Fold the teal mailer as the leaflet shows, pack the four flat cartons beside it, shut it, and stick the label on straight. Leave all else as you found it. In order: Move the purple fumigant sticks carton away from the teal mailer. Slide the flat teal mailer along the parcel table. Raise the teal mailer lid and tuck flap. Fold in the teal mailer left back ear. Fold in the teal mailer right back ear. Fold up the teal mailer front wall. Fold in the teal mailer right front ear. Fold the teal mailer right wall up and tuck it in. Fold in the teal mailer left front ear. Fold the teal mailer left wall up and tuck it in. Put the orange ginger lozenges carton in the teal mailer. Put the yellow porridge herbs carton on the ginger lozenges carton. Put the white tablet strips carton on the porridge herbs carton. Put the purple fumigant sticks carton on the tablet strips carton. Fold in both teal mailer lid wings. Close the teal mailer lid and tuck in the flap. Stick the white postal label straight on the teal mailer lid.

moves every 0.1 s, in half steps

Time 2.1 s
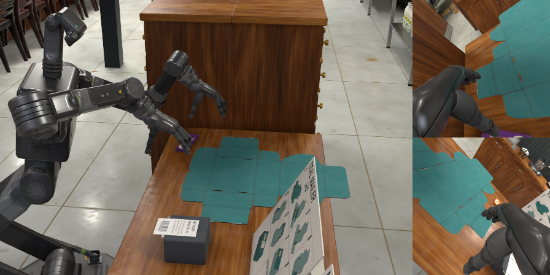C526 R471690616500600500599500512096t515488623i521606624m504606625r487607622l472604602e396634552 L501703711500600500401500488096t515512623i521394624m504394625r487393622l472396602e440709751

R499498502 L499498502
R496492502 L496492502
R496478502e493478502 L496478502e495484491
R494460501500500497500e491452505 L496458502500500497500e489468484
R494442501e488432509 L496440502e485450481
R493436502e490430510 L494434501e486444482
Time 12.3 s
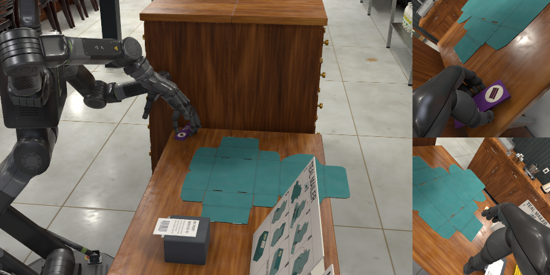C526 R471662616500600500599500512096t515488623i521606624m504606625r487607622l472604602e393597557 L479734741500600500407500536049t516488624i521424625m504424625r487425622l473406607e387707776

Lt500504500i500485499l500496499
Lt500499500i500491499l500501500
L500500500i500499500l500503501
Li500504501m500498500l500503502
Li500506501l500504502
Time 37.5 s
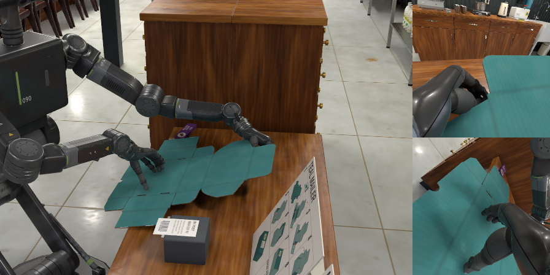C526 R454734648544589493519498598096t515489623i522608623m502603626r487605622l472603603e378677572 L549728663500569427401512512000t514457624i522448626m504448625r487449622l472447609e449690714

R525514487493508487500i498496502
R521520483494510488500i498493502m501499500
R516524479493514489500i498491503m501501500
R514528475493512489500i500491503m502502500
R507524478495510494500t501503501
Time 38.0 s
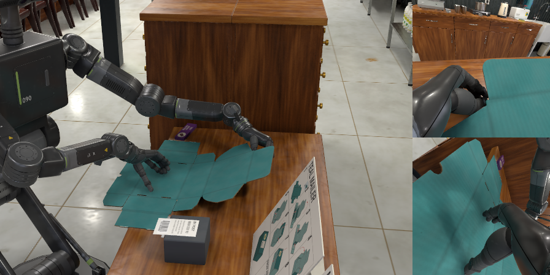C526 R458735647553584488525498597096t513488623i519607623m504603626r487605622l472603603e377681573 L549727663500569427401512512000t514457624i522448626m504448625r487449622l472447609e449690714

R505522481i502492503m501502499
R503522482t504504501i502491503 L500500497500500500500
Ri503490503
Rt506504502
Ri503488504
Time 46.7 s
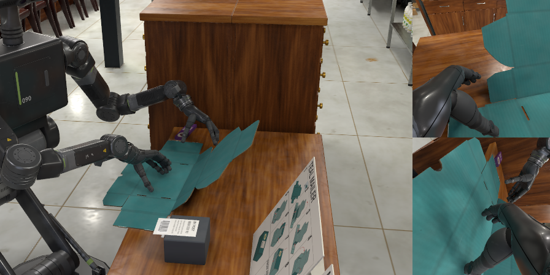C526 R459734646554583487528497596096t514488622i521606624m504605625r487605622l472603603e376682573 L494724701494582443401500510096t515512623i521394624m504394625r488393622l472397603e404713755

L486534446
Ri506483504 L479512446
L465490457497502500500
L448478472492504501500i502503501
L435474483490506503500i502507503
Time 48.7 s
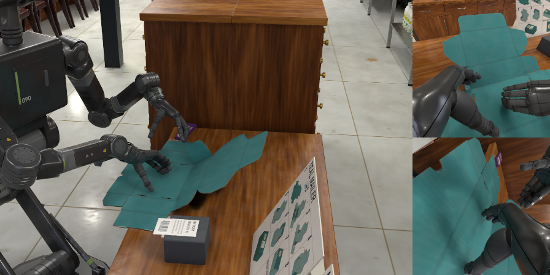C526 R459734646554583487528497596096t514489622i521606624m504605625r487605622l472603603e376682573 L466710679487581443402500522096t515512623i521394624m504394625r488393622l472396602e397717750

L498498499i500499500
hold
hold
hold
hold
L505500496
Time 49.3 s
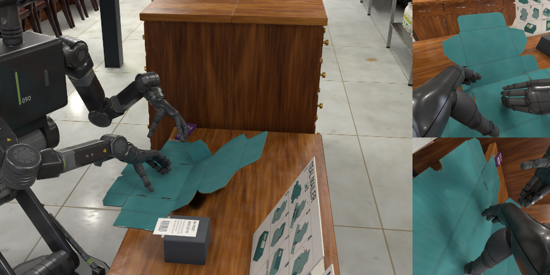C526 R459734646554583487528497596096t514489622i521606624m504605625r487605622l472603603e376682573 L466710679487581443403499522096t515513623i521396625m504394625r488393622l472396602e397716751

hold
hold
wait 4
R488502486
R481478482495500506500
R480462474500508510500t504503501i506484504
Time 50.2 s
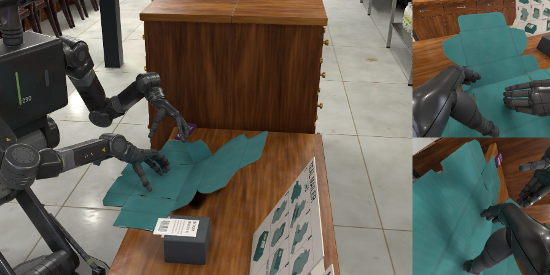C526 R458733645553584487528498596094t518492623i525598626m504605625r487605622l472603603e375681571 L466710679486581443402499522096t515513623i521396625m504394625r488393622l472396602e398716751

R483456469505516514500t498501502i503488503m500497500r500497500l500498501
R489458466512524517500t497498501i497508499m500500501r500501500l499500500
R491464463515528519500i495513497m500501500 L498498499501502498500t500499501i500499500r500501500
R492470458518532522500t499497499i495514496l500502499 L503498492505514496500
R492472458518532522500i496508497 L507498485509528492500
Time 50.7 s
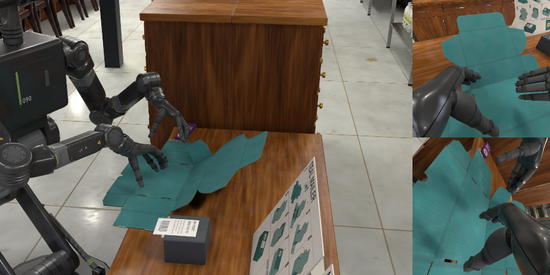C526 R454725637538591486545494589096t516491624i523599626m504605625r487606622l472603603e372678566 L467710679486582444403500525096t515512623i521395625m504394625r488394622l472396602e399716751

R492472455520532523500i498506498e484486478 L510496480513536490500
R492472455520532523500e484484478 L510496480514538488500m500501500
R492472455518532522500 L508494481514538488500
R492472455518532522500 L508494481514540488500l500501500
R492474455518532522500 L508494481513538490500
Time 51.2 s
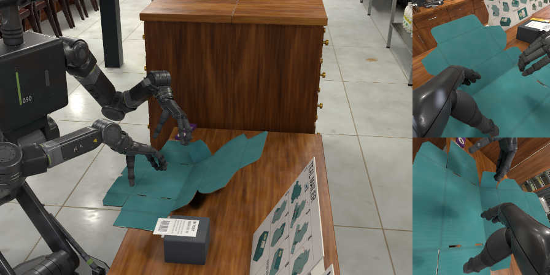C526 R452719627518598494568492573096t516489623i521602625m504605625r487606622l472604603e368675561 L469710675478589459415504553096t515511623i521395624m504395625r488394622l472396602e411710754

R492474455520532520500 L509496479513538490500i500501500
R490474457520532520500t500499500i500503499m500501500r500501500 L506496479513538490500
R489474456518532522500t499500500i500502499m500500501r500500499 L506496479514538488500t500499500m500501500r500501500
R492474455518532522500t500499500i500503499m500501500r500501500l500501500 L506496479514538488500l500500501
R494478455518532522500 L506496479514538488500
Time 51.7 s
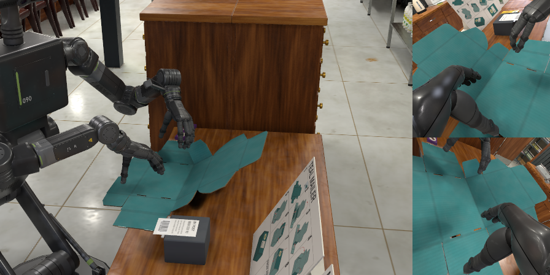C526 R450713618503600505584495554096t515489623i521603625m504606625r487606621l472604603e364673558 L471709672476594475434503575096t515511623i521396624m504395625r488395622l472397602e424704752

R499484456521534519500 L505502481511540489500
R503490457522534514500 L501508483511538489500
R506498459521534509500 L498518483507540491500
R512504461522534504500 L495522484505540491500
R517508462522536502500 L492532484502540491500
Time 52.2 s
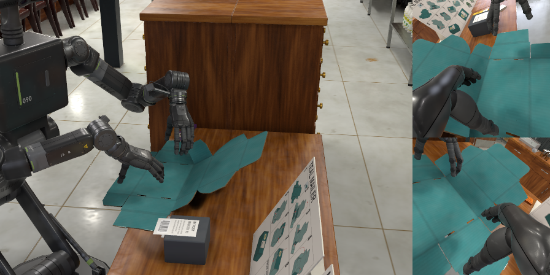C526 R451711608495597525597498526096t515488623i521606624m504606625r487607622l472603603e360674555 L472713668479598492464500593096t515510623i521396624m504395625r488395622l472397603e431700748

R521510463523538500500 L491534483502540491500
R523510464523538500500e484512498 L491538485502540491500
R524510463523536500500 L491538485502540491500
R525508464523536500500 L491542488501538493500
R525508464522536502500 L491544488501532493500
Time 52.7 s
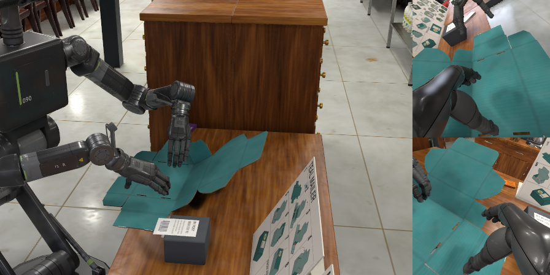C526 R457714600505590543600497496096t515488623i521606624m504606625r487607622l472603603e356677555 L470722664484599499496500600096t515510623i521396624m504395625r488395622l472397603e433701744

R526508467522536502500 L495548494501520496500
R525506468522534502500 L497552498e486518492
R516504479516524499500 L497550500
R507500491 L497540500
L497530500
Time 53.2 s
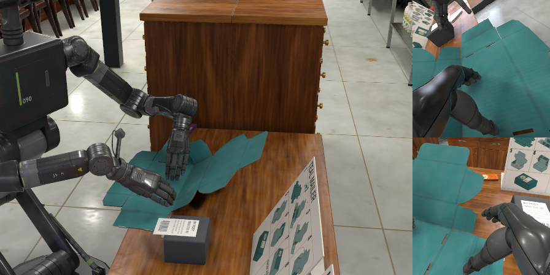C526 R462715595514583553596500474096t515488623i521606624m504606625r487607622l472603603e355681556 L470733663486599500505500600096t515510623i521396624m504396625r488395622l472397603e431704742

L498528503
L496528502
Lm499499502
L496524502
Lm498499502
Lm498498502
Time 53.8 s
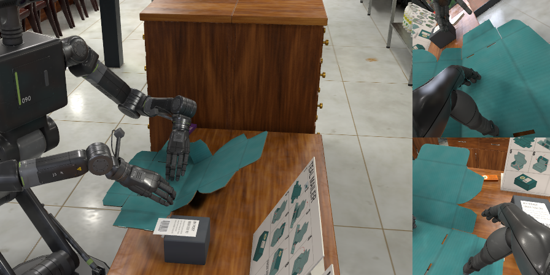C526 R462715595515584553596500474096t515488623i521606624m504606625r487607622l472603603e355680556 L470734663488599497505503600096t515511623i521396624m505397624r488395622l472397603e430704743

Lm498498502
Lm498498503
R504500498 Lm498497503
Lm497497503
hold
Lt501499500
Lm497496501
Lt501497500
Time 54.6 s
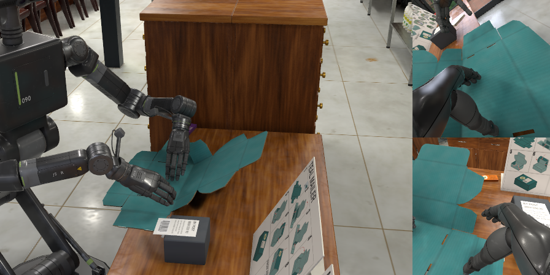C526 R462715595515584553596500474096t515488623i521606624m504606625r487607622l472603603e355680556 L470734663488599496505505600096t515511623i521396624m505396626r488395622l472397603e429704743

Lt501496500
Lt501496501m497496501
R519512495500504500500
R553534490502510501500
R566558496504512501500
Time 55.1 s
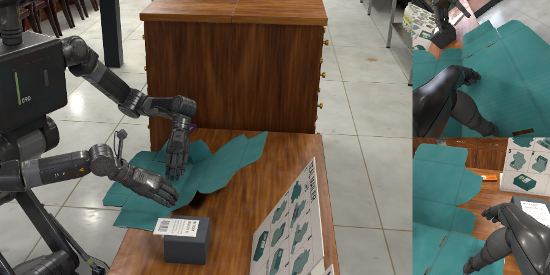C526 R465717594516583553596500471096t515488623i521606624m504606625r487607622l472603603e358681558 L470734664488599497505504600096t515510623i521396624m504396625r488395622l472397603e430704743

R557570509506512499500 Lt502496501m497496501
R533568526507510498500
R518552545
R508528555504504498500
R497504556
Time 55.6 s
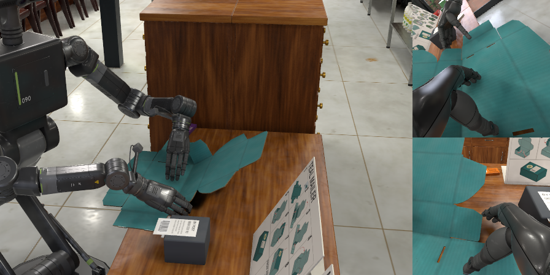C526 R474729602520581555594500465096t515488623i521607624m504606625r487607622l472603603e364688567 L470734664488599497505504600096t515510623i521396624m504396625r488395622l472397603e430704743

R477486546504500498500e485506493
R455474536507496498500i501496502 Lm496496501
R440470535511494499500i502492503
R441468543514494498500i503489505
R461474561516494499500i503487505 Lm496495501
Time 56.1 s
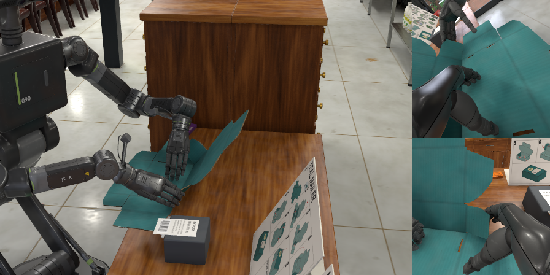C526 R465722609524577559593499464096t515488623i520612621m504606625r487607622l472603603e357690563 L470733663488599496505504600096t515510623i521396624m504396626r488395622l472397603e429704743

R485482575516496499500i502487505
R514486574511498499500i501492502
R532500570i501496501 Lm497495500
R536510558503498500500
R532516543i501501500
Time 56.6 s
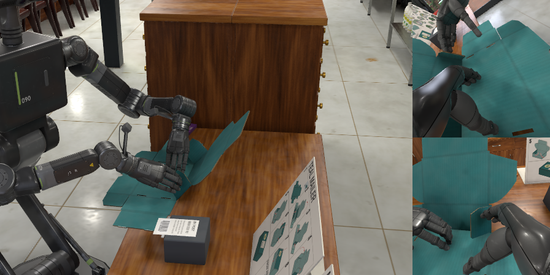C526 R467720626523572565594500466096t515488623i522600626m504606625r487607622l472603603e361694570 L470734664488599497505504600096t515509623i521396624m504395625r488395622l472397603e430704743

R516510522500498500500i501502500
R495496506494496501500i500503499 Lm497495501
R468474493490490503500i499504499
R441450487484484505500i499503499e481462450
R425440482478484503500t500501500m500499500r500499500
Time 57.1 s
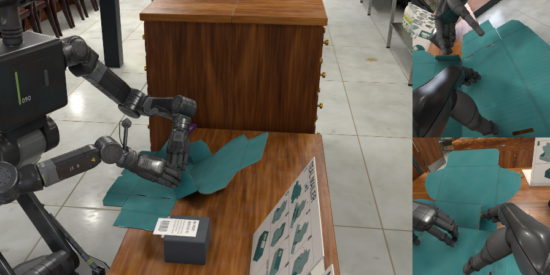C526 R463717628519576562596500471096t515488623i521603625m504606625r487607622l472603603e361692568 L470734664488599497505504600096t515509623i521396624m504395625r488395622l472397603e430704743

R420442479473488499500
R426456475469494491500t500502501i500499501r500498500l499500500
R431466472465500486500i500499500m500499500
R432478473464504482500t500502501i500498501m500497501r500498500l500499500
R436484475463506479500m500497500
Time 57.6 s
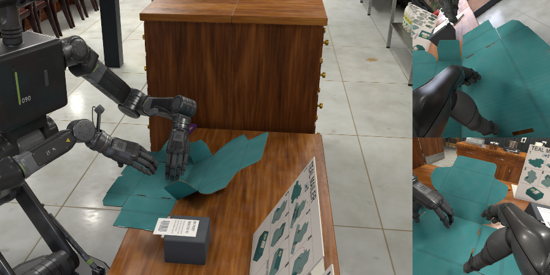C526 R445707623524588541596485476096t515490624i521604625m504605625r487605622l472601604e352687559 L470734664488599497505504600096t515509623i521396624m504395625r488395622l472397603e430704743

R437494487463504479500t500502501i500498501m500497501r500498500
R440504502463504476500m500498500l499502499
R445518525464504477500t500503500m500499500r500498500l499502499e475538519
R446532550466504476500t500508502i499496501m500498500e483554538
R449546572468502475500t499501500i500498500r500498500l500501500e489570557
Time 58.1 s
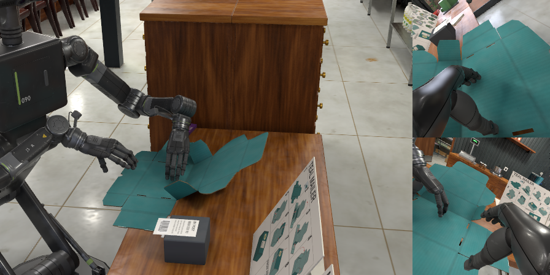C526 R432709624542590513590461481092t516494625i521601626m504601625r487602622l472599605e344694560 L470734664488599497505504600096t515509623i521396624m504395625r488395622l472397603e430704743

R450560588470502474500t500507501i500498500m500498500e488584577
R458566587471502472500t500498499i500501499e484580579
R470570575475502470500t500502500i500499500r500499500e476566573
R486578550481502470500t500496499i500500499e468548554
R503584522489502469500e464532533
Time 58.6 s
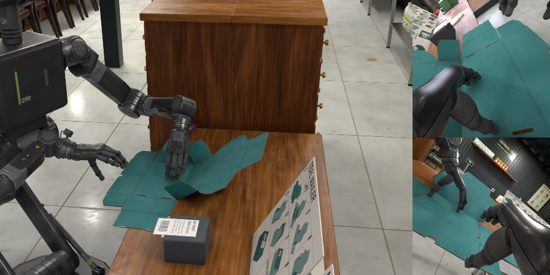C526 R423724642561579494578439490087t515497625i521598626m504599625r487600622l472600605e339710577 L470734664488599497505504600096t515508623i521396624m504395625r488395622l472397603e430704743

R510572503495500474500i500501500e472518516 Lm498495501
R508544496
hold
R502500497500500500500
hold
hold
